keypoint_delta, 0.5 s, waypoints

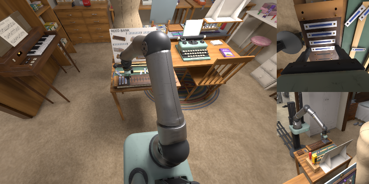R -84 639 575, 1 100 0, -10 0 100, 87. Camera 1452, 0 82 57, 100 0 0

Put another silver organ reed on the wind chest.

R451470528503500496504500505
